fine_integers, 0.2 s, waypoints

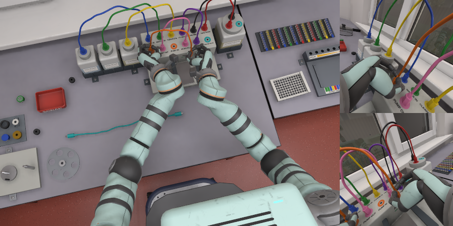R 624 -96 872, 72 53 -44, 58 -82 -4, 0, tips 15 31 90, 16 46 91, 6 38 53. L 683 25 845, 83 -35 -43, -38 -93 3, 0, tips 16 -31 90, 17 -46 92, 6 -38 53. Base. Camera 188 71 1801, 25 -6 -97, -22 -98 0
62368,-9613,87204,-23011,-7006,-14155,0,1463,3100,9014,1615,4596,9142,567,3757,5300,68297,2497,84538,24377,-4514,15232,0,1600,-3104,8978,1665,-4577,9166,577,-3803,5342,0,0,0

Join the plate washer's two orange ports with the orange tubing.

62448,-9614,87153,-23023,-7006,-14137,0,1550,3542,8791,1675,4160,8916,565,3760,5293,68407,2547,83860,24418,-4493,15169,0,1592,-3954,8627,1762,-3826,8715,580,-3828,5305,0,-26,0
